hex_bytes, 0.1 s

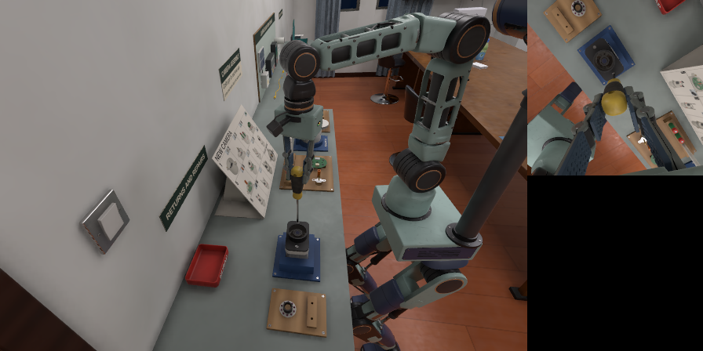R 59 430 558, 0 100 0, -88 0 48, 31. Base. Camera 731, -4 61 79, 100 7 0

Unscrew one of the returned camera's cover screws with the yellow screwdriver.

800800800800800800FFF800800800
